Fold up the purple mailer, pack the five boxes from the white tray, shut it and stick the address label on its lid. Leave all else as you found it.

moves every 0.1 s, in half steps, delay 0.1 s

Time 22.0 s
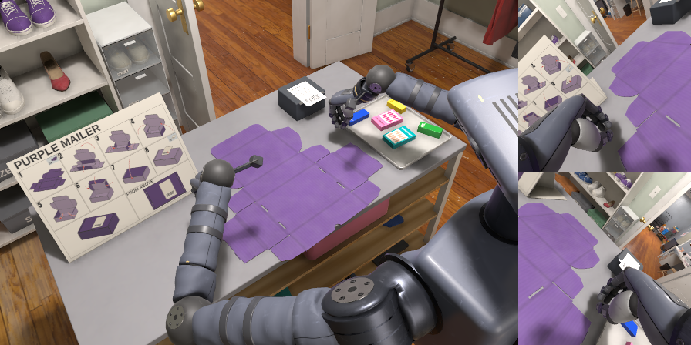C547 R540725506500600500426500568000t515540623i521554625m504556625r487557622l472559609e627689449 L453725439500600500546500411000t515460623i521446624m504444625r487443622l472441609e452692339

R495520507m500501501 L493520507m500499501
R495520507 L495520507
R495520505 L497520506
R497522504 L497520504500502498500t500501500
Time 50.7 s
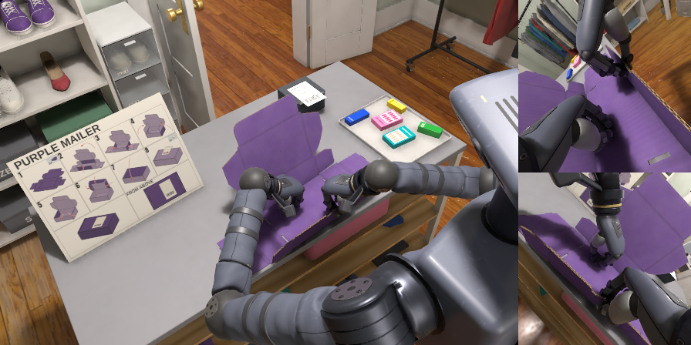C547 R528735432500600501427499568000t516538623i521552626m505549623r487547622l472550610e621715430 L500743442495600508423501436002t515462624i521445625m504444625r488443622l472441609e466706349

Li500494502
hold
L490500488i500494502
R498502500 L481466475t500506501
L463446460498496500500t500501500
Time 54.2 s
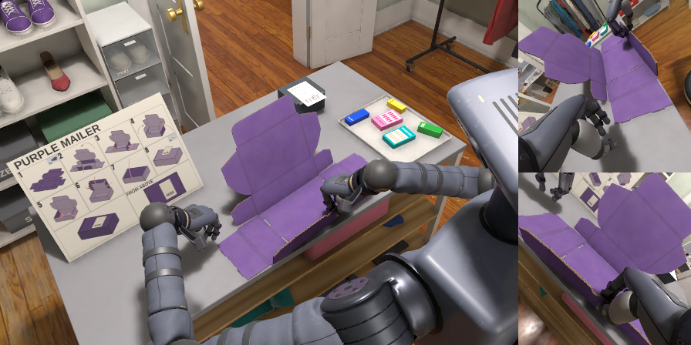C547 R528735432500600500427500568000t515537624i521551626m505549623r487547622l472549610e621715430 L446734413496600503439500421023t516484626i520435626m505457617r489456616l477452605e450693319

Lt500513499i500484501m499511490r501511491l504509493
Lt499512498i500484500m501509489r501510490l504509492
Lt499510498i501484499m500507491r501509489l504508492
Li501485497m501504493r501507490l504507492
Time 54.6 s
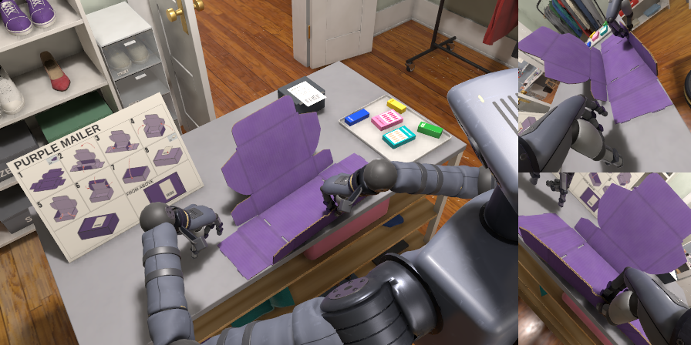C547 R528735432500600500427500568000t515537624i521551626m505549623r487547622l472549610e621715430 L446734413496600503439500421049t516506625i520413628m505471605r491470605l481464596e450693319

Rt503529486m500494496 Li501488497m500501494r501504492l504504493
Li500492497r501502494l503502495
Lm500500496r500501495l503501495
L499502504m500500495r500500495l503501495
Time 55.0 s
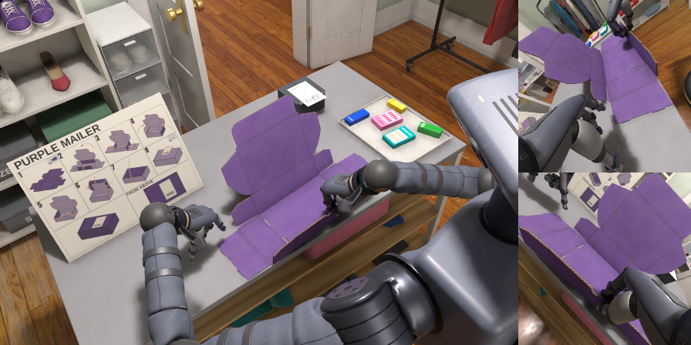C547 R528735432500600500427500568000t515537624i521550626m504548622r487547622l472549610e621715430 L446734413496600503439500421059t515512623i521400626m505474595r492477593l482471588e450693319

L495520523m500500495r500500495l503501495
L494538546m500500495r500500496l503501495
L504542557m500499495r499500496l503500495
L516536555500498500500m500499496r499499496l503500496
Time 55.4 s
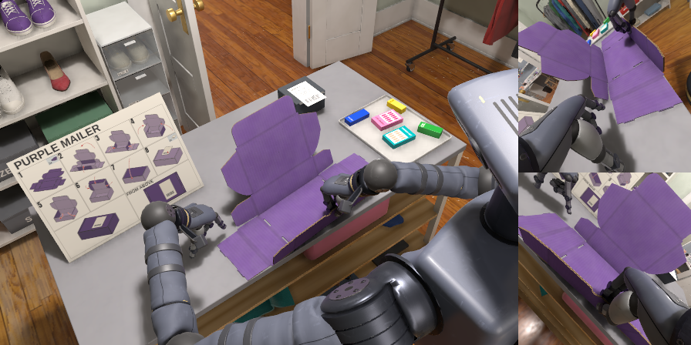C547 R528735432500600501427500568000t515537624i521550626m504548622r487547622l472549610e621715430 L446738418496600503439500421060t515512623i521399626m505474590r493478587l482473582e452695325

L538522544m500499496r499499496l502500496
L557508528m500499496r500499496l502500496
L554496502503500505500m500499496r500499496l502499496
R500502498 L548490476508500511500i501493498m500499496r500499496l502499496
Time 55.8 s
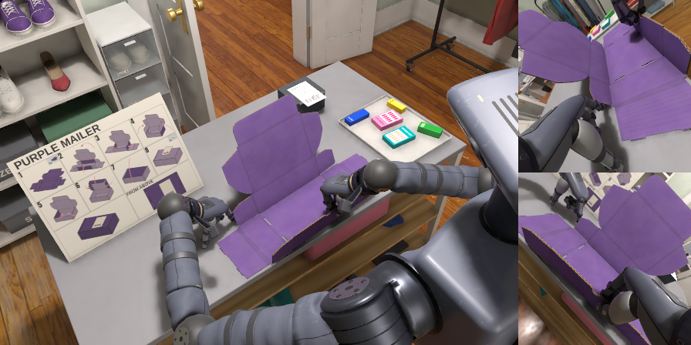C547 R528735432500600500427500568000t515537624i521551626m504548622r487547622l472549610e621715430 L453743428497600502439500420060t515512623i520400626m505473584r492477582l482473577e455699333

Rt502529487i498475487m501496498 L541488465514500518500i502493498m500499496r499499496l502499496
L541490467517500523500i502493498m500498496r499499496l502499496
L543490480517500523500i503494497m500498496r499499496l502499496
R500502500 L546490490517502523500i502494498m500498496r499498496l501499496
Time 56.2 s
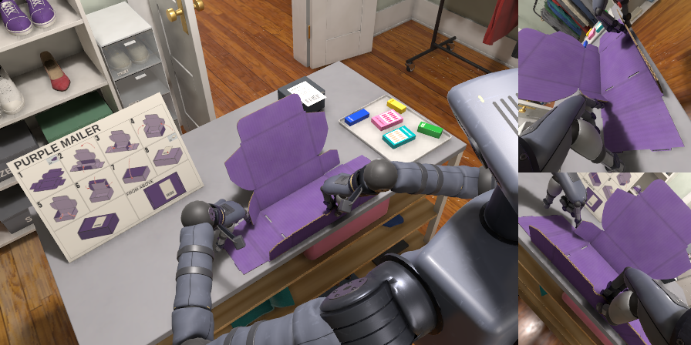C547 R528735432500600500427500568000t515537624i521551626m504548622r487547622l472549610e621715430 L462741422484598512440500420064t515512623i521394624m505471579r492476577l482472572e454699321

L546492501517502523500i501494497m500498496r499498496l501499496
L548494507515500520500i499495498m500498496r499498497l501499496
L553494512515500520500i497500500m500498496r500498497l501499496
L557494514514500518500i496506502m500498496r500498497l501498496
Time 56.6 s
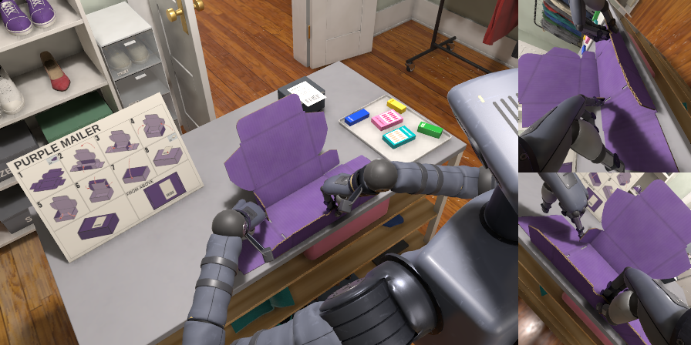C547 R528735432500600500427500568000t515537624i521550626m504548622r487547622l472549610e621715430 L472739422468592524439500421068t515512623i522390622m505468573r492474572l481471567e456702316

L544498529508500511500m500497497r500498497l501498497
L526506542i499507502m500497497r499498497l501498497
L511512548i501507502m500497497r499498497l500498497
L502514545i503507502m500497497r499497497l500498497
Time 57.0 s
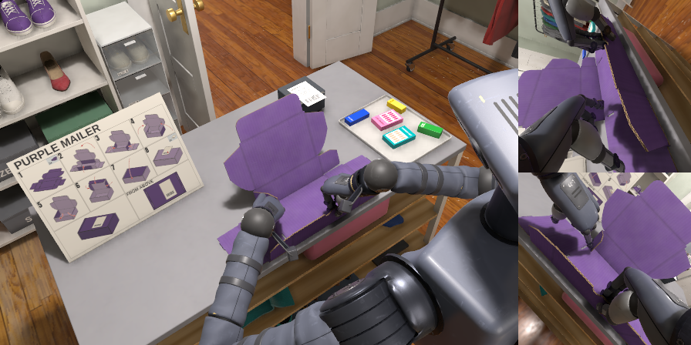C547 R528735432500600501427500568000t515537624i521551626m504548622r487547622l472549610e621715430 L481738428460587530439500420066t515512623i519397625m505465569r492471568l481469563e461708321

L498508528i504507502m500497497r499497497l500498497
L497502506i504504501m500497497r499497497l500498497
L499496482i503501501r499497497l500498497
L499490465i500494499r500497497l500498497
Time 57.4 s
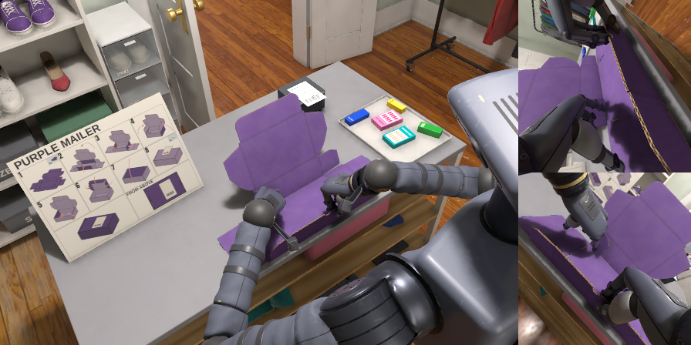C547 R528735432500600500427500568000t515537624i521551626m504548622r487547622l472549610e621715430 L481740434460587530439500421063t515512623i523406627m505461565r491468564l480466559e462709327

L492488454i497488497r500497497l500498497
L483490451498500498500i493485495r500497497l500498498
L459498464493500491500i495486495r499497498
L440506479486500482500i499495498
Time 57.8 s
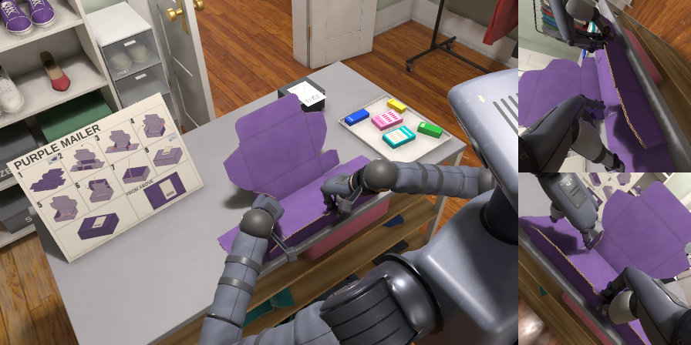C547 R528735432500600500427500568000t515537624i521551626m504548622r487547622l472549610e621715430 L479738425461587530439500420069t515512623i521396625m505460564r491464560l479463555e459706318

L439508489483500477500i502502501
L452506485483502477500i503504502
L466502453486506482500
L475500422490508488500i501502501
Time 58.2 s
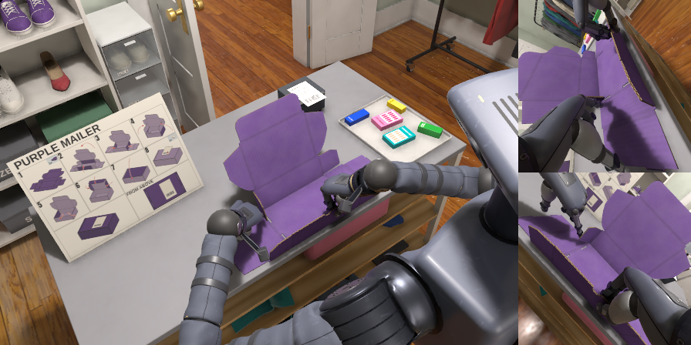C547 R528735432500600500427500568000t515537624i521550626m504548622r487547622l472549610e621715430 L468739420474595520439500421071t515512623i520392623m505460564r490463559l479463555e454699315

Rt501529486i497475486 L488500442
L497500479498502498500
hold
hold
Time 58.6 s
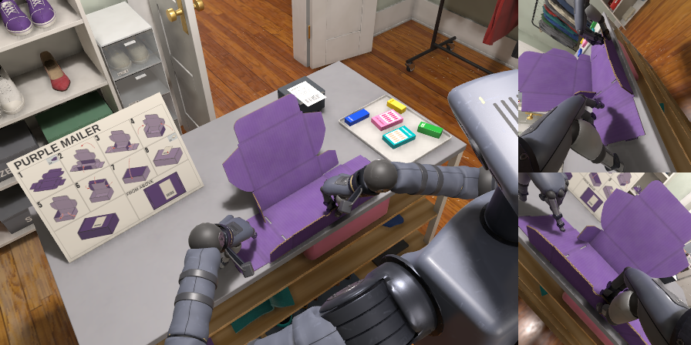C547 R528735432500600501427500568000t515537624i522550626m504548622r487547622l472549610e621715430 L465739409480597517436500423070t515512623i521394624m505460564r490463559l479463555e452693306

hold
hold
L498502457495504495500
L502504413491510491500
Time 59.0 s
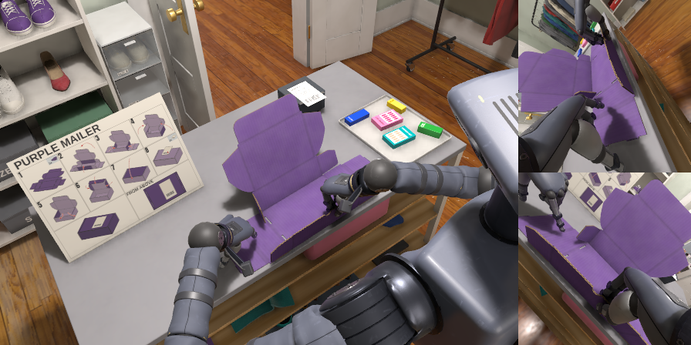C547 R528735432500600501427500568000t515537624i522550625m504548622r487547622l472549610e621715430 L465739409480597516436500423070t515512623i521394624m505460564r490463559l479463555e452694306

L522506402492512489500
L546508416490512488500
L564512459490512488500
L568514502489510490500
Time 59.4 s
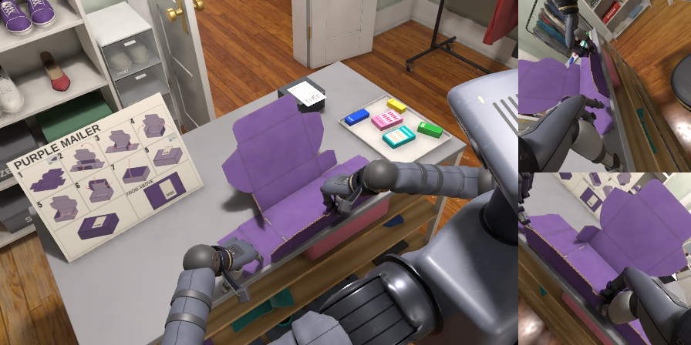C547 R528735432500600501427500568000t515537624i522550625m504548622r487547622l472549610e621715430 L470741390489599511430500429070t515512623i521395624m505460564r490463559l479463555e450683292

L534508529493506493500
L492498541
L477494549
L480494556
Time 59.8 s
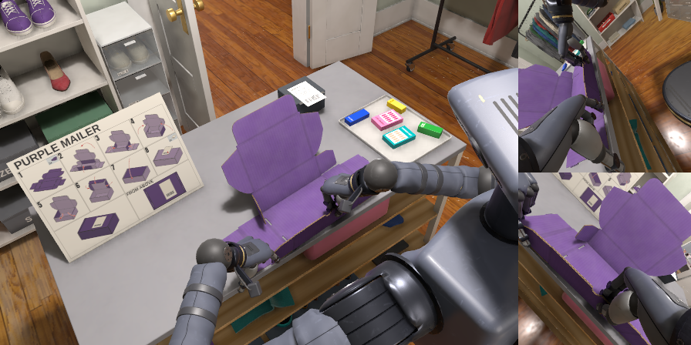C547 R528735432500600500427500568000t515537624i522550625m504548622r487547622l472549610e621715430 L477742394494600507426500432070t515512623i521395624m505460564r490463559l479463555e451690299

L492494559i499498499
L505494561i498497499
L520494555i497496498
L531496549i497494498
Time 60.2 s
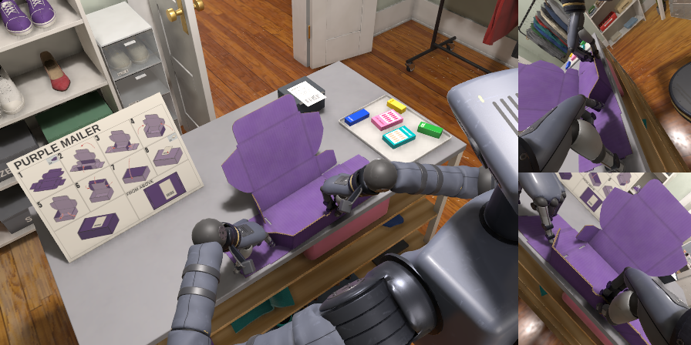C547 R528735432500600501427500568000t515537624i522550625m504548622r487547622l472549610e621715430 L476741406495600506426500433069t515512623i521396625m505460564r490463559l479463555e452696311

L539498538i498494497
L544500529i500494497
Rt501529487 L552502517i502496498
L553504508i504506503
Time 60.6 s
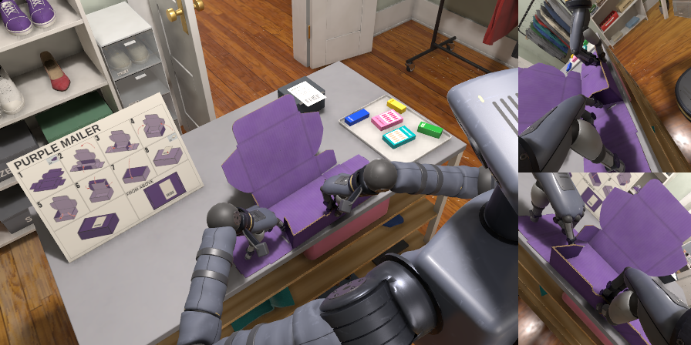C547 R528735432500600501427500568000t515537624i522550625m504548622r487547622l472549610e621715430 L484741415494600506426500432071t515512623i519392623m505460564r490463559l479463555e455700320

L551504497i506507503
L544504490i506507503
L527504492i503507502
L507502497i500499500
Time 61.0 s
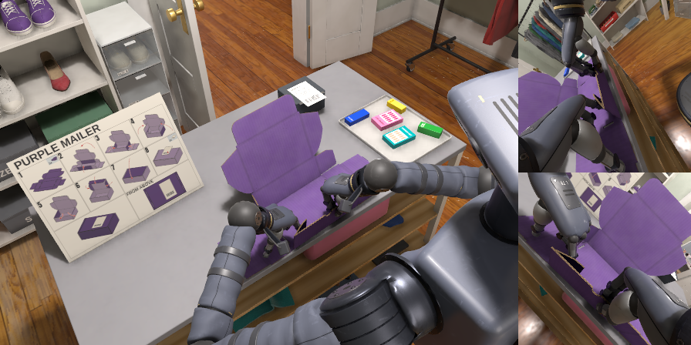C547 R528735432500600500427500568000t515537624i522550625m504548622r487547622l472549610e621715430 L495741415494600507426500432067t515512623i524399626m505460564r490463559l479463555e457703322

L481500505i495492497
L462496509i492490496
L451494505i492490496
L446496498i495492496
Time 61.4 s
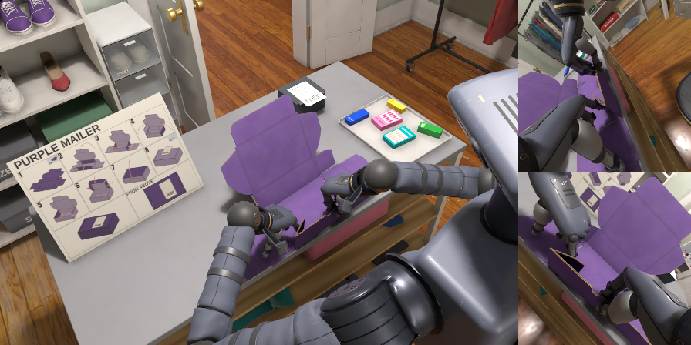C547 R528735432500600500427500568000t515537624i522550625m504548622r487547622l472549610e621715430 L492741416494600507426500432068t515512623i520397625m505460564r490463559l479463555e456703322

L443498486i502496499
L447498472i505500501
L457500462i505501501
L464500453
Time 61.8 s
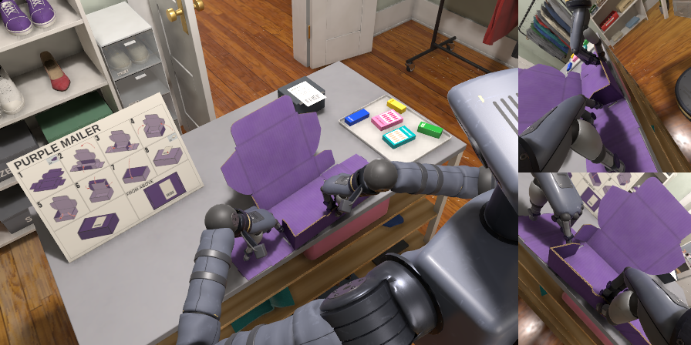C547 R528735432500600500427500568000t515537624i522550625m504548622r487547622l472549610e621715430 L480740413494600507426500432071t515512623i519393624m505460564r490463559l479463555e454699317

L463478444
L465460445
L479470465
L492490489
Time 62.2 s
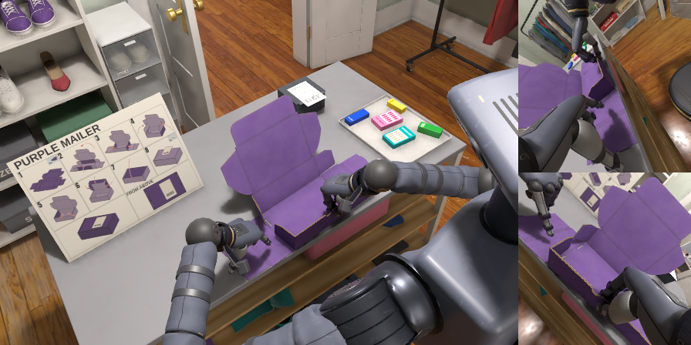C547 R528735432500600500427500568000t515537624i522550625m504548622r487547622l472549610e621715430 L472736401494600507426500432070t515512623i521394624m505460564r490463559l479463555e450691305

hold
L500500502
hold
L498500500500500498500t500491501i500504501m500502516r500503515l501503512
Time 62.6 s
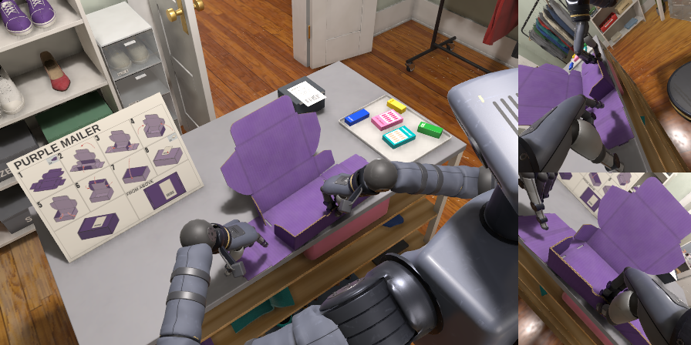C547 R528735432500600500427500568000t515537624i522550625m504548622r487547622l472549610e621715430 L471735400494600507426500432070t515512623i521394624m505460564r490463559l479463555e450690304

L486498496506502489500t500484501i500512501m499480553r498484551l500493540
R498500500500500500500 L475498492513506480500t499485501i500512501m499461558r497458560l494458552
R492492499500502500500 L469496490518506474500t499488500i500512500l493453539e503494476
R486484496500504500500 L469496490518506472500t500486500i500512500e505500482
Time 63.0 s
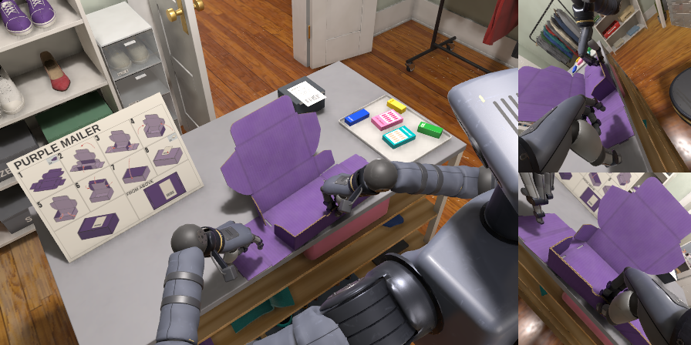C547 R528735432500600500427500568000t515537624i522550625m504548622r487547622l472549610e621715430 L469734399503599511425509434057t515498624i521405625m505446613r489451608l479456596e450689302

R484478496500506500500 L467496491518506472500t500493500i500512500
R484478496500506500500t502528487i496476486r501495497 L469498492516506472500t500493500i500511500r500498500
R484476498500506500500 L469496492516506474500t500490499i500502500m500502500
R482476495500506500500 L471498492518506474500t500497500i500502500m500500501
